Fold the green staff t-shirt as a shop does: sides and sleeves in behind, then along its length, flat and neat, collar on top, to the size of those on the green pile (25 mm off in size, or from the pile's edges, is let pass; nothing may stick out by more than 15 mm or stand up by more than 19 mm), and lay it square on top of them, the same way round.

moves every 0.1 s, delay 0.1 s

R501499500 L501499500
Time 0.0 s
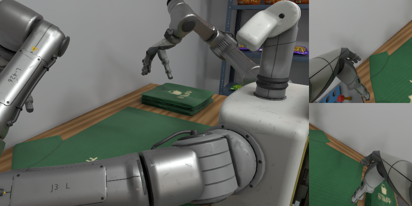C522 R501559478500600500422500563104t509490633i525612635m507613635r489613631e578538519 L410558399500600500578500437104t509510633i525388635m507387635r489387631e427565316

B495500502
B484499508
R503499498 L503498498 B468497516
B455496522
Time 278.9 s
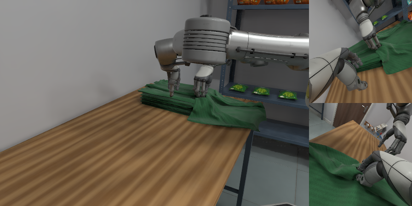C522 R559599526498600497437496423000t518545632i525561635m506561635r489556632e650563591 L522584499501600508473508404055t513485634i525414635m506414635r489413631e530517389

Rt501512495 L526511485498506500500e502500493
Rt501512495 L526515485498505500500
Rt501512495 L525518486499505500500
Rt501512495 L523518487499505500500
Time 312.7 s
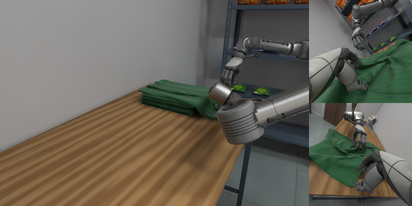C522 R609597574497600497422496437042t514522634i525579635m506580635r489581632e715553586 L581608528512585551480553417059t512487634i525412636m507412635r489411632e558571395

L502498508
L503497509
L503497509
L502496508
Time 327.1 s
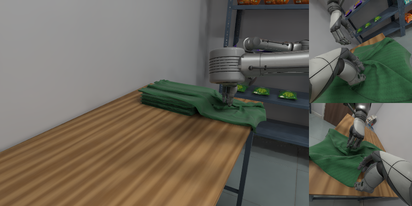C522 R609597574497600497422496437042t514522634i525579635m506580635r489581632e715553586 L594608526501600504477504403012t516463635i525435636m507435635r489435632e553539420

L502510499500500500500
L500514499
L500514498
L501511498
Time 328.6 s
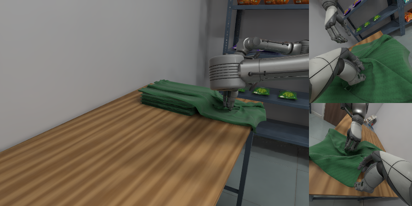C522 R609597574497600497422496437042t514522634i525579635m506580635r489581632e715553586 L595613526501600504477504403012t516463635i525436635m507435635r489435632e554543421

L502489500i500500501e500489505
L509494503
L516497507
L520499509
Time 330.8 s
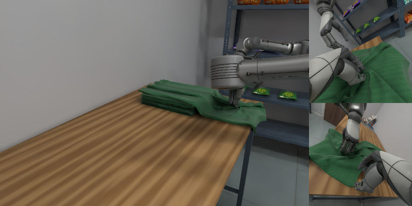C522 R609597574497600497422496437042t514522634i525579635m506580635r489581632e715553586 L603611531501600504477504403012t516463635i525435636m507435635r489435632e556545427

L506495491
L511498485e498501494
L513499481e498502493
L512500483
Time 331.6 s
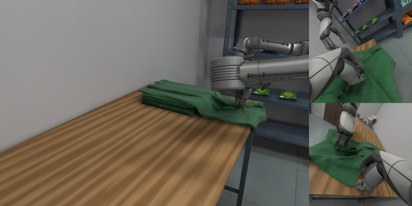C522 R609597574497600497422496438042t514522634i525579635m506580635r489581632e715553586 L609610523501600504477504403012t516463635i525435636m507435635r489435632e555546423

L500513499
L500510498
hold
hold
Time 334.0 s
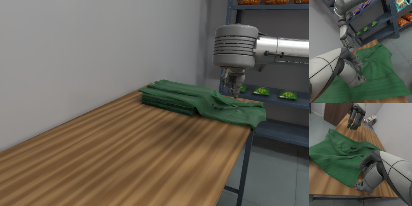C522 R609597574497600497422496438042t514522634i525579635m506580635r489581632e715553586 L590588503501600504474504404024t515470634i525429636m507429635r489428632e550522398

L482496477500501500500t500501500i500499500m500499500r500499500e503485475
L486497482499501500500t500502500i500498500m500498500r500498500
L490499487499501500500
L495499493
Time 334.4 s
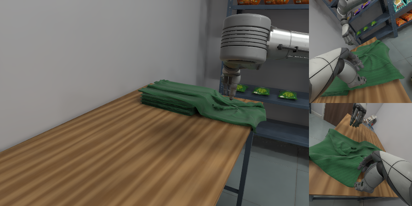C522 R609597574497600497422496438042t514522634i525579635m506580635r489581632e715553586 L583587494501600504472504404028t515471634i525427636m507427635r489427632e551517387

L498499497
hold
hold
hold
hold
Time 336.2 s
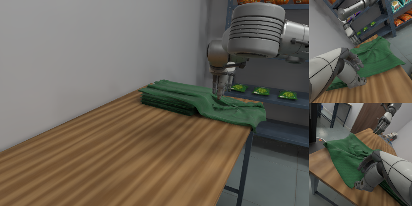C522 R605604574498600497458496409037t514524634i525577635m506577635r489578632e699557584 L568584489501600505468505405032t515473634i525425636m507425636r489424632e553511378

R500509499500492500500r500499500 L485497493
R500510499500492500500m500499501 L485497493501502500500r500499499
R500511498501493500500 L485498493501502500500t500501500i500499500m500499500
R500513498501494500500m500499500 L485498493500503500500r500499500
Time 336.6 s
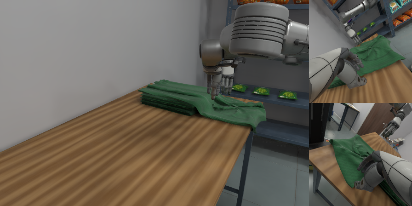C522 R605608573498600496470496405035t514525634i525576635m506577635r489577632e694559583 L562583486502600506466506406033t514474634i525425636m507424636r489424632e554512376

R500513499500495500500e489502497 L485497493500503500500
R500513499500495500500e488502497 L486498493
R500511499501496500500i500499500 L488498494500502500500
R501508499 L491498495500502500500
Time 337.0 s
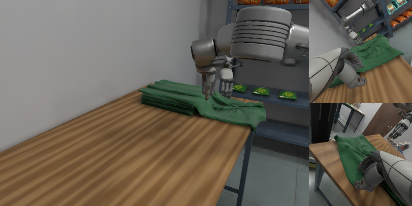C522 R604614573499600496478496403035t514525634i525576635m506576635r489577632e691561582 L555582484502600506462507408035t514475634i525424636m507424636r489423631e554513374

R501505500500499500500 L494498497
L497499498500501500500
hold
L501500500500500500500
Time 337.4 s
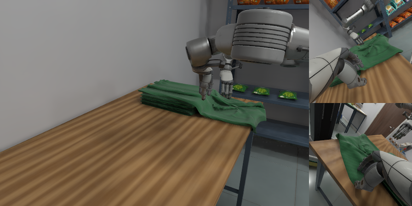C522 R604616573499600497480497402034t514526634i525575635m506576635r489577632e690562581 L552582482503600506460507408035t514475634i525424636m507424636r489423631e554514373

R501503499
hold
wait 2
L500500501
hold
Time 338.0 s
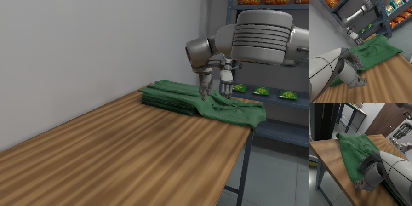C522 R604616573499600497480497402034t514526634i525575635m506576635r489577632e690562581 L552582482503600506460507408035t514475634i525424636m507424636r489423631e554514373

hold
L501499500
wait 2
Rt500501500r500497500
Rt501507499i500496500m500498500r500494500
Rt501514497i499493499m500496499
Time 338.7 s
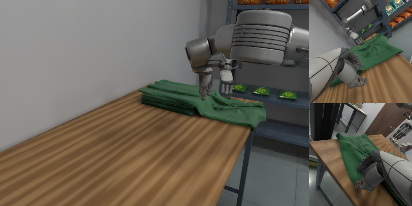C522 R604616573499600497480497402034t515526634i525575635m506576635r489576632e690562581 L552582483503600506460507408035t514475634i525424636m507424636r489423631e554514373

Rt501518496i499491498m500495499
Rt501514496i499492498m500495499r500497500
Rt500507498r500497500
Rt499500500i500498500r500497500
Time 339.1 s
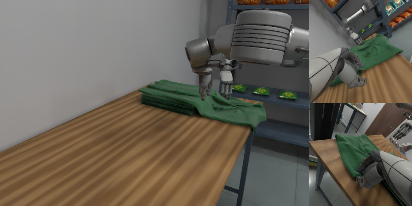C522 R604617573499600497480496402010t518542631i524567634m506571634r489570632e690562581 L552582483503600506460507408035t514475634i525424636m507424636r489423631e554514373

Rt498498501r500497500
Rt498498502m500499501
Rt499500500i500499500r500498500
Rt499505499i500496500m500497500r500498500
Rt500506498i500496499m500497499
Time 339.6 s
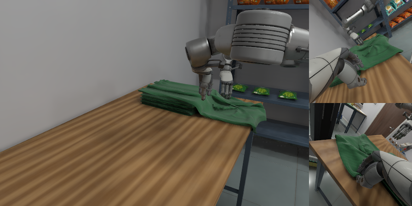C522 R604617573499600496480496402008t517542631i524565634m506568634r489566632e690562581 L552582483503600506460507408035t514475634i525424636m507424636r489423631e554514373

R501500500t500506498i500496499m500497499r500498500
Rt499505499i500496499m500497500r500498500
Rt499504499
Rt499504499
Rt499505499i499495499m500498500r500498500
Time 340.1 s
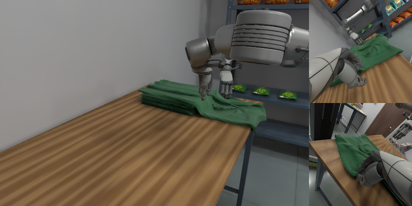C522 R604617573499600496480496402000t518547631i524562634m506563634r489563632e690562581 L552582483503600506460507408035t514475634i525424636m507424636r489423631e554514373

Rt499506499
Rt500506498i500494499m500498500r500498500
R501499500t500507497i500493498m500497499r500498500
Rt500507497r500498500
Rt500508498
Rt500507498
R501499499t500508497i499493498m500498500r500499500
Rt500508497i499492498
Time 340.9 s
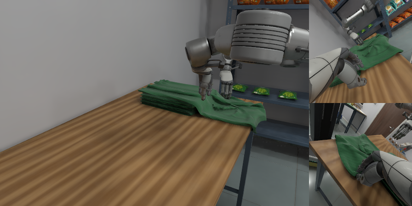C522 R604616573499600496480496402000t518547632i525562635m506560633r489559632e690562581 L552582483503600506460507408035t514475634i525424636m507424636r489423631e554514373

Rt500508497m500498500r500499500
Rt500509497i498491497r500499500
Rt500509497m500498500r500498500
Rt500509497
Rt500510496i499491497
Rt500510496i499490497m500498499
Rt500510496
Rt500510496r500499500
Rt500511496
Rt500511496
R502497499t500511496
R502494499t500511496m500498500
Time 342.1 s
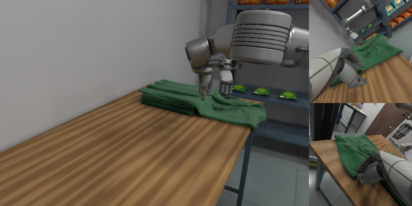C522 R604616573499600496480496402000t518547632i525561635m506558634r489556632e690562581 L552582483503600506460507408035t514475634i525424636m507424636r489423631e554514373

R503489499t500511496
R504484499t501511495i498490496r500499500
R505481498t501511495i498489496m500498499
R506479497t501511496
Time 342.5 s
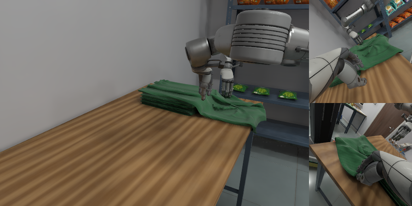C522 R605612573499600497480496402000t518548632i525561636m506557634r489556632e692560582 L552582483503600506460507408035t514475634i525424636m507424636r489423631e554514373

R507477497t501511496m500498499
R508476497t501511495
R509477496t501511495
R511478495500501500500t501511495
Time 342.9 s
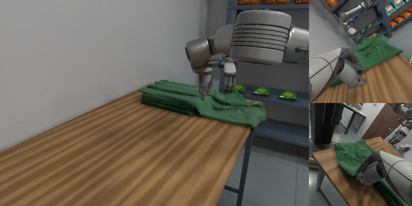C522 R608603572499600497480497402000t518547632i525561636m506557634r489555632e695556584 L552582483503600506460507408035t514475634i525424636m507424636r489423631e554514373

R511478495t501512495
R511478495t501512495
R511478495499501499500t501512495
R511479495499502499500t501512495
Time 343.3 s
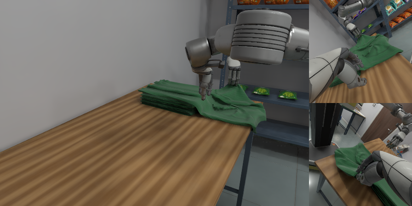C522 R612594570499600497479497402000t518547632i525561636m506557634r489555632e699552585 L552582483503600506460507408035t514475634i525424636m507424636r489423631e554514373

R511480494t501512495
R510481494500501500500t501512495e507488503
R508480492500501500500t501511495 Le499499504
R506479489t501511495
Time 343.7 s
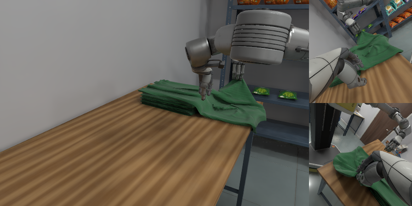C522 R616586568499600497477497403000t518547632i525561636m506557634r489555632e704548587 L552582483503600506460507408035t514475634i525424636m507424636r489423631e554514373

R504479485500501500500t501512495
R502480482t501512496
R500481480499501500500t501512496
R498483478499502500500t501512495
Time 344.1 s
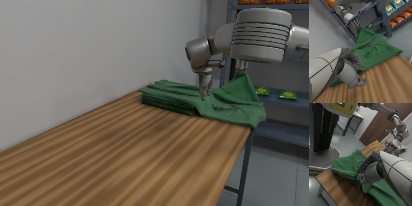C522 R618578563499600497476497403000t518547632i525561636m506557634r489555632e706543588 L552582483503600506460507408035t514475634i525424636m507424636r489423631e554514374

R496485478t501511495
R495489478t501511495
R493493480500501500500t501512495
R492497481t501512496
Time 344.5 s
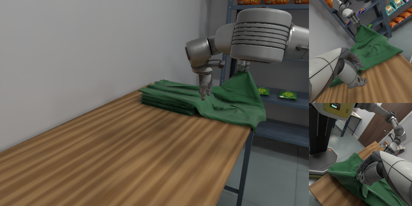C522 R616572554499600497474497403000t518547632i525561636m506556634r489555632e703542588 L552582483503600506460507408035t514475634i525424636m507424636r489423631e554514374

R491499481t501512496
R490500481t501512495
R489500481499501501500t501511495r500499500
R489502480t501511495
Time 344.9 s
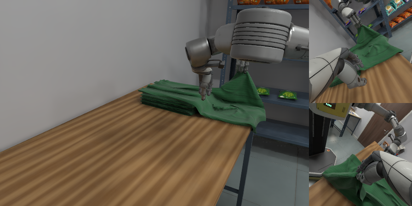C522 R612572546500600497473497404000t518548633i526561636m506556633r489555632e698543587 L552582483503600506460507408035t514475634i525424636m507424636r489423631e554513374

R489503480500501500500t501512496
R490503481t501512496
R492503485t501512496
R495503489t501511495i498488496m500498500
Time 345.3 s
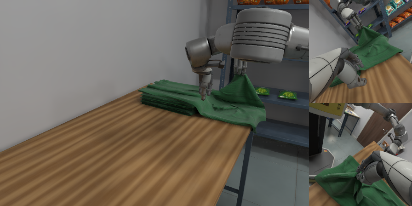C522 R607573538500600497472497404000t518548633i526561636m506556633r489554632e692544585 L552582483503600506460507408035t514475634i525424636m507424636r489423631e554513374

R498501494t501511495
Rt501512495
R501499499t501512495
Rt501512495r500499500
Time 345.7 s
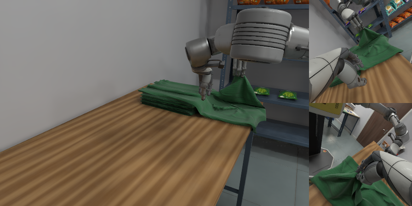C522 R605574535499600497472497404000t518548633i526561636m506555634r489554632e690545585 L552582483503600506460507408035t514475634i525424636m507424636r489423631e554513374

Rt501512495
Rt501512495
Rt501512495
R502500500t501512495
Rt501512495
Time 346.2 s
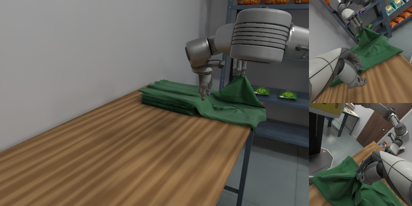C522 R605574535499600497472496404000t518548633i526561636m506555634r489553632e690545585 L552582483503600506460507408035t514475634i525424636m507424636r489423631e554513373

Rt501512495
R501499500t501512495
Rt501512495
Rt501512495
R500500499t501512495
R499501497t501512495
R498502495t501512495
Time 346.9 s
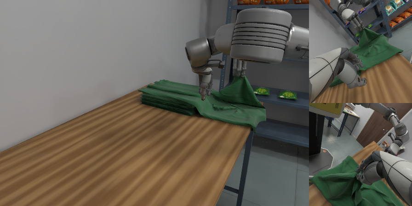C522 R605574535499600497472496404000t518548633i526561636m506555634r489553632e690546585 L552582483503600506460507408035t514475634i525424636m507424636r489423631e554513373

R497504492t501512495
R495506489t501512495
R494508488t501512495e490502497
R494509487t501512495e491504497
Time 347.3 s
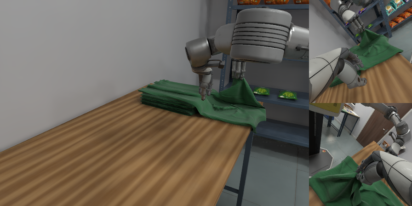C522 R603577532499600497472497404000t518548633i526561636m506555634r489553632e688547584 L552582483503600506460507408035t514475634i525424636m507424636r489423631e554513373

R494509487t501512495
R494510487t501512495
R494511488t501512495
R494511488500500501500t501512495
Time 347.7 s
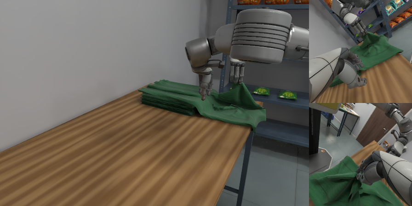C522 R600581527500600497472497404000t518548633i526561636m506555634r489553632e684549583 L552582483503600506460507408035t514475634i525424636m507424636r489423631e554514373

R494511489t501512495
R495512489t501512495
R496512490t501512495
R496513491t501512495
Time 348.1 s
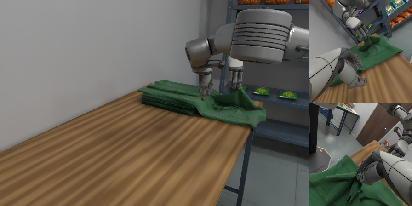C522 R597586522499600497472497404000t518548633i526561636m506555634r489553632e681552581 L552582483503600506460507408035t514475634i525424636m507424636r489423631e554514373

R496514491t501512495
R496514491t501512495
R495514492t501512495
R496515492t501512495
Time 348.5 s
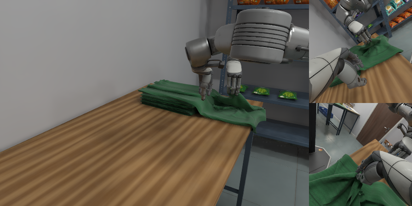C522 R595592519499600497472496404000t518548633i526561636m506555634r489553632e679556579 L552582483503600506460507408035t514475634i525424636m507424636r489423631e554514373

R497516493t501512495
R497516493t501512495
R497515494t501512495
R498515495t501512495
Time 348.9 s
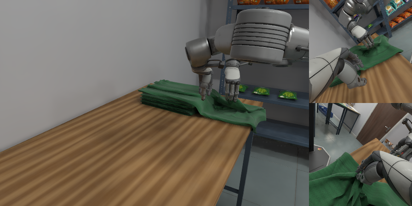C522 R593599516499600497472496404000t518548633i526561636m506555634r489553632e677560577 L552582483503600506460507408035t514475634i525424636m507424636r489423631e554514373

R499516495t501512495
R499516496t501512495
R499515497t501512495
R500512498t501512495
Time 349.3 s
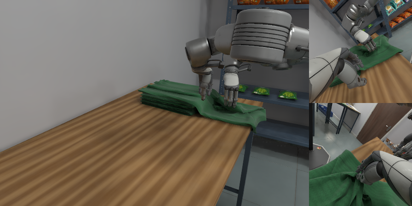C522 R592606514499600497472496404000t518548633i526561636m506555634r489553632e676564575 L552582483503600506460507408035t514475634i525424636m507424636r489423631e554514373

R500509498t501512495
R500505498t501512495
R501502499t501512495
Rt501512495
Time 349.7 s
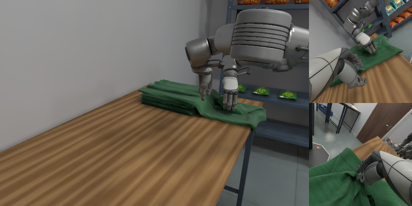C522 R591610513499600497472496404000t518548633i526561636m506555634r489553632e676567574 L552582483503600506460507408035t514475634i525424636m507424636r489423631e554514373

Rt501512495
Rt501512495
Rt501512495
Rt501512495
Rt501512495
Rt501512495
Rt501512495
Rt501512495
Rt501512496
R500500499t500506498i497492497m500501500r500503500
R500501498t499497500i498497498m500504501r500506500
R500501497t498490501i499502499m500508501r500508500
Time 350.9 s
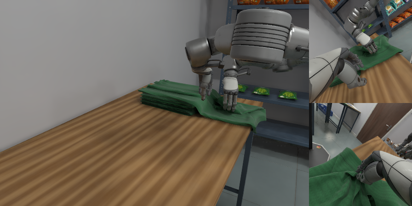C522 R591610513499600497472496404000t518548633i525561636m506556634r489555631e676567574 L552582483503600506460507408035t514475634i525424636m507424636r489423631e554514373

R500500497t499493501i500499499m500504501
R500499497t499492501i500504500m500505500r500506500
R500499497m500503501
R500499497t499494500i500506500m500506500r500506500
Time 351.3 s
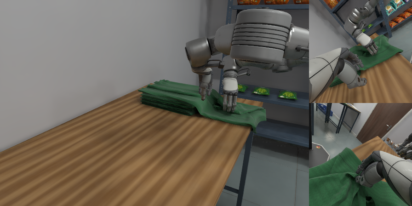C522 R591610512499600497472496404008t516538634i525562635m506562635r489563631e675567573 L552582483503600506460507408035t514475634i525424636m507424636r489423631e554514373

R500499497t500498500i500502500m500503500r500503500
R500498496t499496500i500505500m500505500r500505500
R499497496t500498500i500503500m500502500r500502500
R499496496t499495500i500506500m500505500r500505500
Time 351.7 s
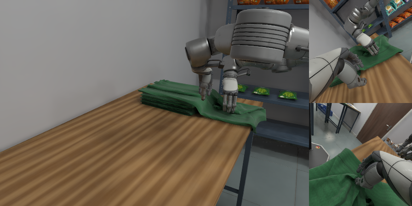C522 R590610511499600497472496404018t516533634i525568635m506568635r489569631e674568573 L552582483503600506460507408035t514475634i525424636m507424636r489423631e554514373

R500494498t499496500m500504500r500504500
R502490500500502500500
R503483502500504500500
R504473505500506500500
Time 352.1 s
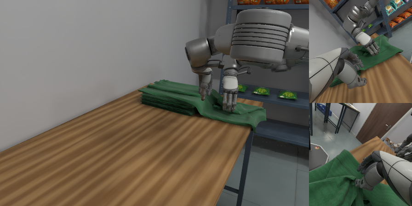C522 R590607510499600497470497405027t515529634i525572635m506572635r489573631e673567573 L552582483503600506460507408035t514475634i525424636m507424636r489423631e554514373

R504470506500506500500
R503481504500504500500
hold
hold
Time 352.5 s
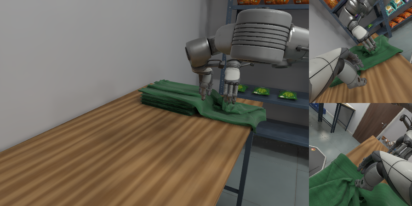C522 R591598512499600497464497407027t515529634i525572635m506572635r489573631e675562576 L552582483503600506460507408035t514475634i525424636m507424636r489423631e554514373

hold
hold
R503497503500502500500
R504496507500503500500m500499500r500499500
R506495511500505500500i500499500e510495506
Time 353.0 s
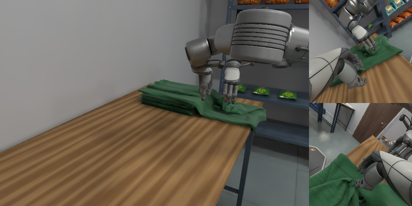C522 R591598512499600497463497407027t515529634i525572635m506572635r489573631e675562576 L552582483503600506460507408035t514475634i525424636m507424636r489423631e554514373

R508494514500507500500t500501500i500500501e514494508
R510494518500509500500t500502500i500501500r500499500
R510494520500510500500t501507499i500498500m500499500r500498500
R510495520500511500500t500502500i500497500m500498500
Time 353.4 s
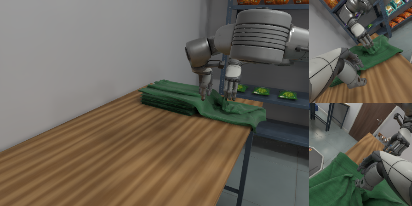C522 R593596518499600497454497411026t515530634i525573635m506572635r489572631e682559579 L552582483503600506460507408035t514475634i525424636m507424636r489423631e554514373

R510496520500511500500t500503499i500497500m500499500r500498500
R509498520500512500500t500499500i500499500
R509499521500512500500t500498500r500498500
R509500520500513500500t500503500i500498500m500499500
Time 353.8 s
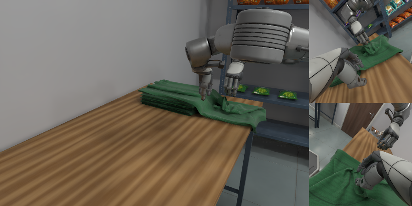C522 R597595527498600497440497420020t516534633i525570635m506570635r489569631e691558582 L552582483503600506460507408035t514475634i525424636m507424636r489423631e554514373

R508500520500513501500t500499501i500499500
R508503520500514500500m501500500r500499500
R507505519500514500500t500503499i500497499m500498499r500499500
R506506517500513500500t500501500i500499500m500499500
